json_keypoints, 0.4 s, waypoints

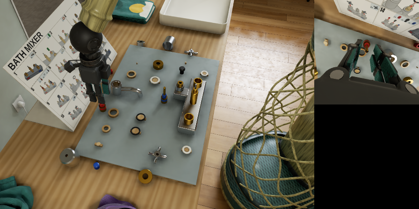R 852 -177 102, 0 0 -100, -52 -86 0, 32. Camera 845 462 797, -18 -60 -78, -96 29 0
{"arm": {"points": [852.0, -176.8, 222.0, 865.6, -155.2, 102.0, 838.8, -199.6, 102.1]}}

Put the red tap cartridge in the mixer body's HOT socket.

{"arm": {"points": [851.7, -177.3, 177.9, 865.5, -155.6, 57.9, 838.7, -200.0, 58.0]}}
